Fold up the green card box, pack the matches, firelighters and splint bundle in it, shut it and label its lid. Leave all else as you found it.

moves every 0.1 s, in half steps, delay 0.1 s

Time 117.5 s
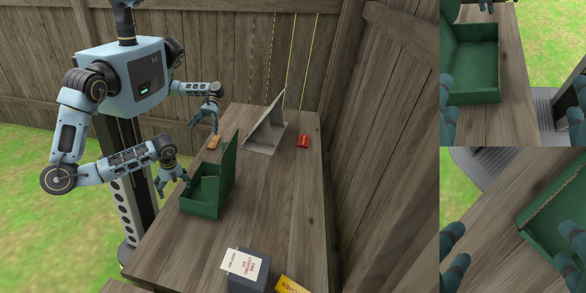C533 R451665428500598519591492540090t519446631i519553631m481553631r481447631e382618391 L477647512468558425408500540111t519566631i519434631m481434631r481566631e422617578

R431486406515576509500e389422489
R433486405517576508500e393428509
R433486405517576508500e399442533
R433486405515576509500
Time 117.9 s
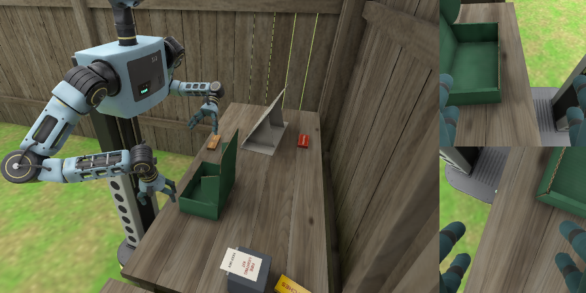C533 R440662413506596528600494498090t519446631i519553631m481553631r481447631e363606389 L477647512467558425408500540111t519566631i519434631m481434631r481566631e422617577

R435486408512572508500
R451490432509554507500
R470496461
hold
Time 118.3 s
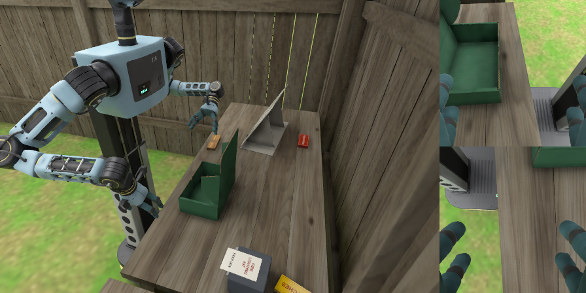C533 R431660400513594532593499463090t519446631i519553631m481553631r481447631e350601397 L477647512468558425408500540111t519566631i519434631m481434631r481566631e422617577

hold
hold
hold
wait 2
L499500503
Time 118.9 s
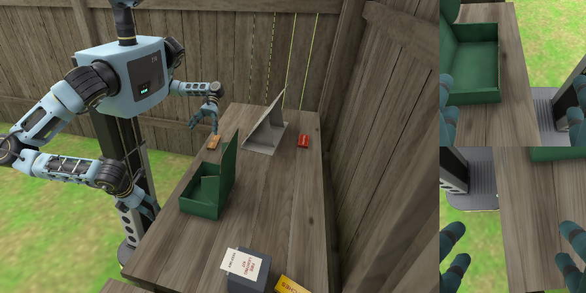C533 R430660399513594532592501460090t519446631i519553631m481553631r481447631e349601399 L477647512468558425408500540111t519566631i519434631m481434631r481566631e422617577

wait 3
B500500501
B501497507
B504493520
B508488534
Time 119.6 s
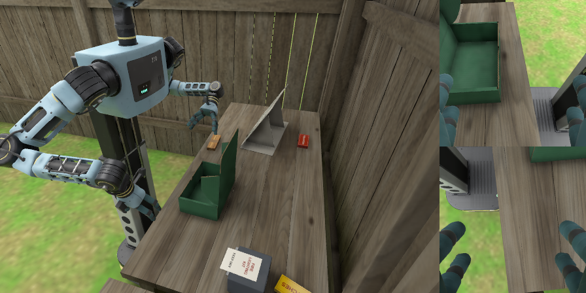C533 R431660399513594532592500461090t519446631i519553631m481553631r481447631e350601398 L476647513468558425408500539111t519566631i519434631m481434631r481566631e421617577

R500500496500500500500 B510484547
B512481557
B514479566
B516477571
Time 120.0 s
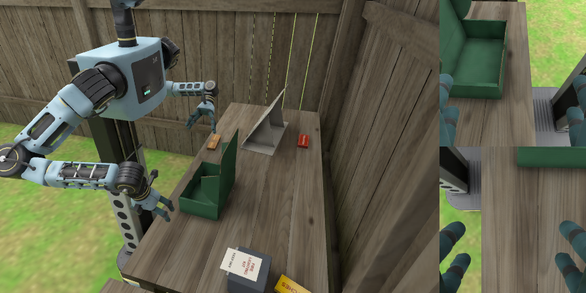C533 R442660396510594533596500471090t519446631i519553631m481553631r481447631e364601384 L475647514477558422404500529111t519566631i519434631m481434631r481566631e411617571

R502500502 B516476573
B516476572
B515477568
B514480561
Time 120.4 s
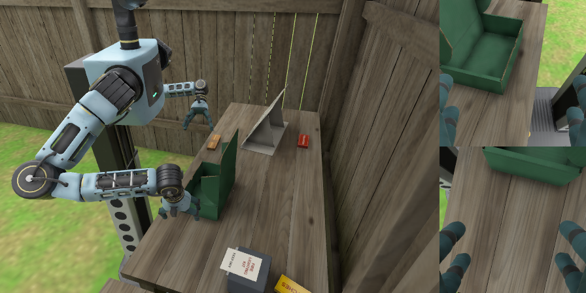C533 R467660394501594534600500495090t519446631i519553631m481553631r481447631e391601366 L471647517496558419400500505111t519566631i519434631m481434631r481566631e397617559

B512483552
B509487541
B505491528
B502495513
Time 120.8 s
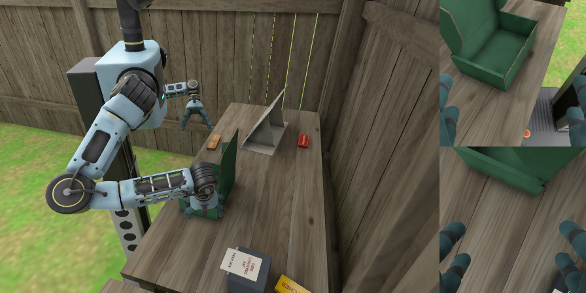C533 R485660397496594534599501511090t519446631i519553631m481553631r481447631e414601356 L468647518509558419401500488111t519566631i519434631m481434631r481566631e388617547

hold
hold
hold
hold
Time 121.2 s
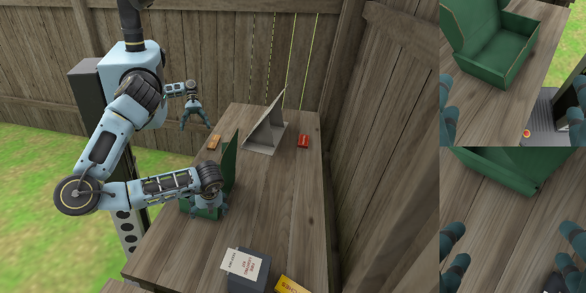C533 R487660397495594534599500514090t519446631i519553631m481553631r481447631e417601355 L467647518511558419401500486111t519566631i519434631m481434631r481566631e387617546

hold
hold
hold
R536490473494488497500
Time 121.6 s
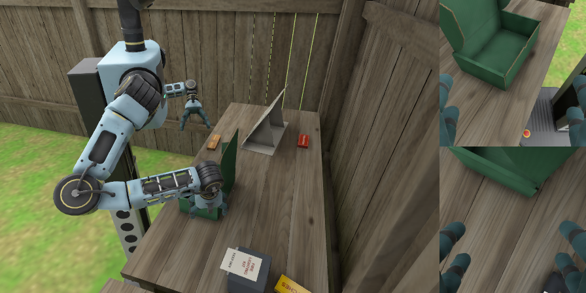C533 R487660397495594534599500513090t519446631i519553631m481553631r481447631e417601355 L467647518511558419401500486111t519566631i519434631m481434631r481566631e387617546

R572480446491478495500
R604474424487468492500
R617470416485464492500
R622468412483464492500
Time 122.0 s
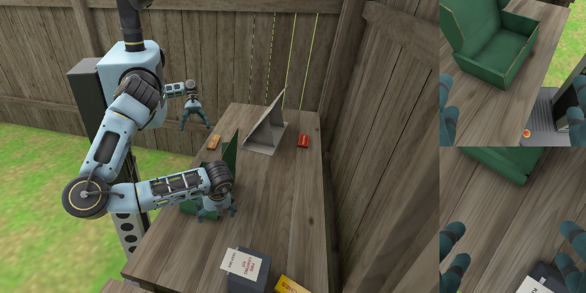C533 R495658391494595530597499523090t519446631i519553631m481553631r481447631e426600351 L467647518511558419401500486111t519566631i519434631m481434631r481566631e387617546

R621468412483464490500
R620466412483464490500
R618466412483464490500
R618466410481464489500
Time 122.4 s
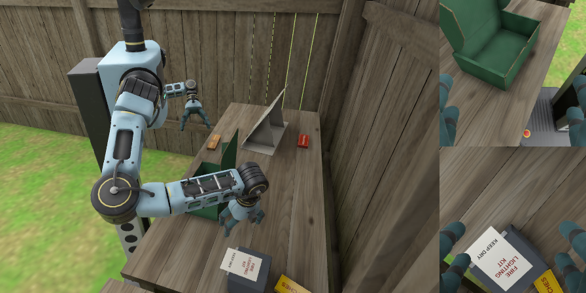C533 R514654377493598521591498542090t519446631i519553631m481553631r481447631e445594346 L468647518511558419401500486111t519566631i519434631m481434631r481566631e387617546

R618466408482464487500
R618466408482464487500
R618466410484462488500
R617468414483462490500
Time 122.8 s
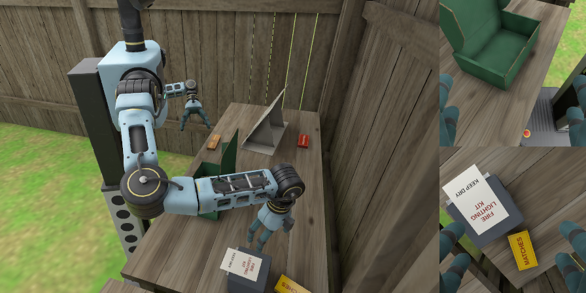C533 R533649362495599511580497560090t519446631i519553631m481553631r481447631e460590346 L468647518511558419401500486111t519566631i519434631m481434631r481566631e387617546

R612470421483464490500
R581478445485474492500
R544486472
hold
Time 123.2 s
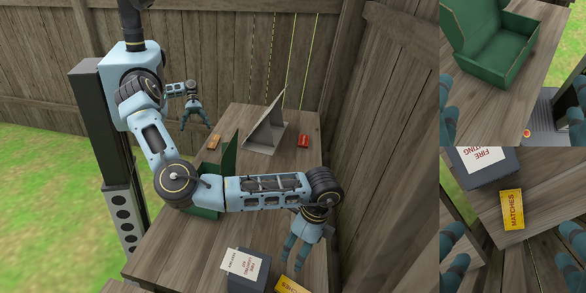C533 R549645349499600504569498573090t519446631i519553631m481553631r481446631e475591354 L468647518511558419401500486111t519566631i519434631m481434631r481566631e387617546

R504498501
hold
hold
hold
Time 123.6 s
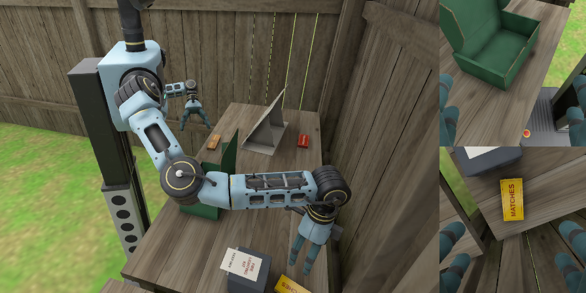C533 R553643347500600500565500576090t519446631i519553631m481553631r481446631e477591355 L467647518511558419401500486111t519566631i519434631m481434631r481566631e387617545

R498506502e502508502 L498508502e500508500
R498518502e502520502 L498520502e500520500
R496534501e502536502 L498536502e500536500
R498550502e502548502 L498550502e500548500
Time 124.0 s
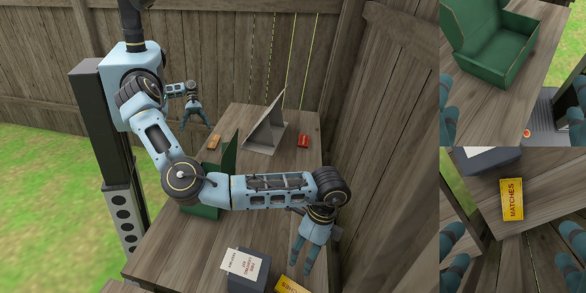C533 R553645347500600500565500576090t519446631i519553631m481553631r481446631e477592355 L468648518511558419401500486111t519566631i519434631m481434631r481566631e387618545

R498564502e502558502 L498564502e500554500
R498562502e502558502 L498564500e500556500
R498558502e500558502 L498560500e500556500
R498554502e500556500 L498556502e500556500
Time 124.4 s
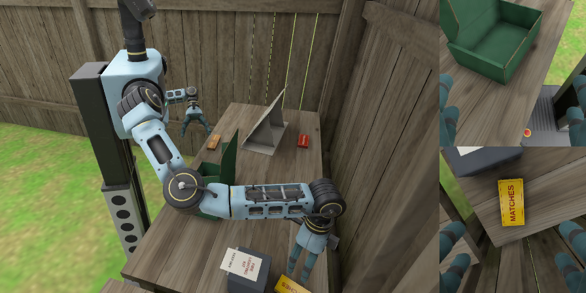C533 R553654347500600500565500576090t519446631i519553631m481553631r481447631e477601355 L468657518511558419401500486111t519566631i519434631m481434631r481566631e387626545

R498554502e502556500 L498556502e500556500
R498554502e502556500 L498556502e500556500
R498552500e502554500 L498554502e500556500
R498552500e502554500 L498552502e500556500
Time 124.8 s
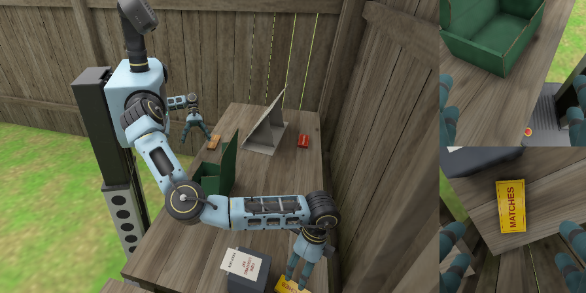C533 R553662347500600500565500576090t519446631i519553631m481553631r481447631e477609355 L468665518511558419401500486111t519566631i519434631m481434631r481566631e387635545

R498550500e502554500 L498552500e500556500
R498552502e502556500 L498554500e500556500
R498552502e502556500 L498554500e500556500
R498548502e500554500 L498550502e500556502
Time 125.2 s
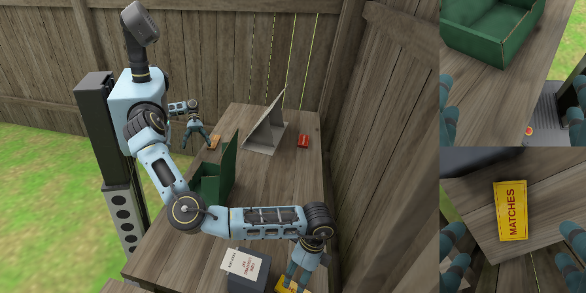C533 R553670347500600500565500576090t519446631i519553631m481553631r481446631e477618355 L468674518511558419401500486111t519566631i519434631m481434631r481566631e387643545

R498536502e500548498 L498538502e500550502
R498520502
L498510502
hold
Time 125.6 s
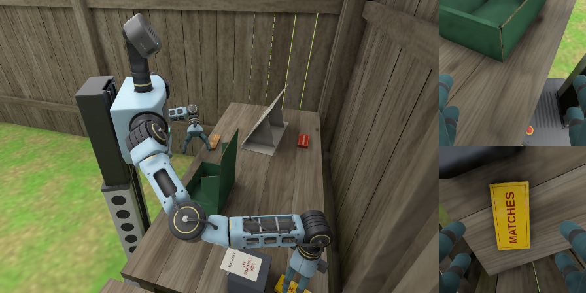C533 R553678347500600500565500576090t519446631i519553631m481553631r481447631e477626355 L467682518511558419401500486111t519566631i519434631m481434631r481566631e387651546

hold
hold
R496534499500494500500t500505500i500495500m500495500r500504500
R494566499500488502500
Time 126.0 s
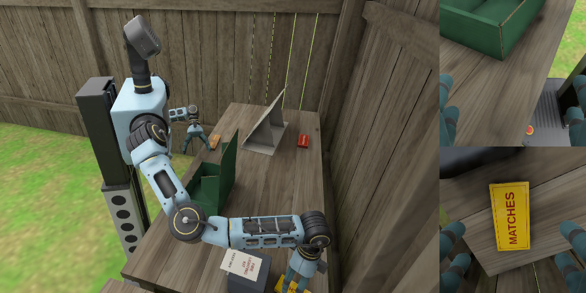C533 R553679347500600500565500576090t519447631i519553631m481553631r481447631e477626355 L467682518511558419401500486111t519566631i519434631m481434631r481566631e387652546

R494580499500488502500t500505500m500495500
R496574499t500505500i500495500m500495500r500504500
R496564499t500505500i500495500m500495500r500504500
R498556502t500505500m500495500r500504500
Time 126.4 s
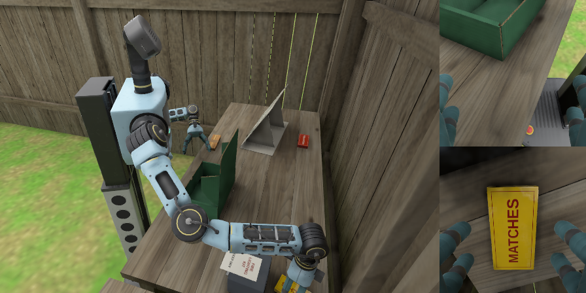C533 R553690347499600500561500579078t519453631i519548631m481547631r481451631e478629357 L468682518511558419401500486111t519566631i519434631m481434631r481566631e387652546

R498538502t500505500i500495500m500495500r500504500
R498520502t500505500i500495500m500495500r500504500
Rt500505500i500495500m500495500r500504500
Rt500505500i500495500m500495500r500504500
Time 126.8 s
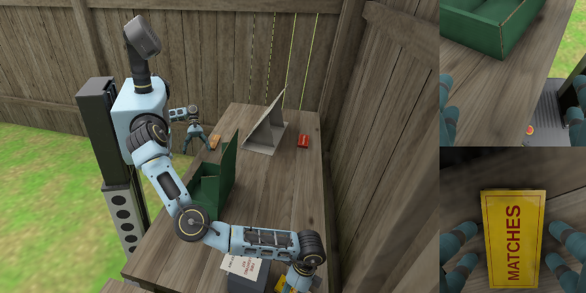C533 R553696347499600500561500579067t519459631i519542631m481542631r481455631e478632359 L467682518511558419401500486111t519566631i519434631m481434631r481566631e387652546

Rt500505500i500495500m500495500r500504500
Rt500505500i500495500m500495500r500504500
Rt500505500i500495500m500495500r500504500
Rt500505500i500495500m500495500r500505500
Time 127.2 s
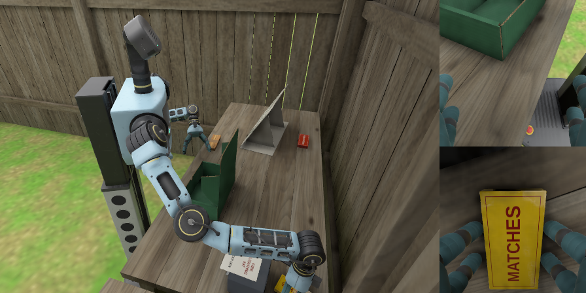C533 R553697347499600500561500579056t519465631i519537631m481537631r481459631e478632359 L467682518511558419401500486111t519566631i519434631m481434631r481566631e387652546

Rt500505500i500495500m500495500r500505500
Rt500499500i500499500m500499500r500505500
Rt500499500r500505500
Rm500501500r500505500
